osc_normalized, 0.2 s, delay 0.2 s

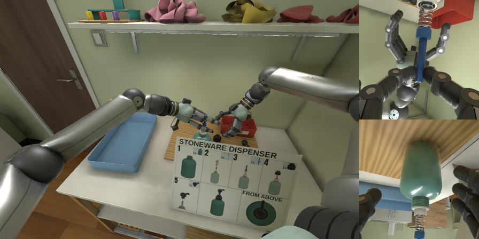R 542 -410 174, 9 58 -81, -100 5 -8, 88, tips 0 -57 145, 23 49 147, 0 49 147, -23 50 147. L 550 -302 267, -4 -90 -43, 100 -3 -3, 5, tips 0 13 144, 23 -78 145, 0 -9 146, -23 -82 144. Base. Head -20 38. Camera 136 -33 625, 74 -27 -62, -34 -94 0

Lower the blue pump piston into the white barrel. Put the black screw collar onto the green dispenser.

[0.075, -0.050, -0.108, -0.211, 0.004, 0.100, -0.01, 0.000, 0.034, 0.001, 0.000, 0.002, 0.000, 0.000, 0.002, 0.000, 0.000, -0.002, 0.000, 0.002, -0.001, -0.091, 0.000, 0.000, 0.000, 1.00, 0.000, 0.000, 0.000, 0.000, 0.000, 0.000, 0.000, 0.000, 0.000, 0.000, 0.000, 0.000, 0.000, 0.000, 0.000, 0.000, 0.000]
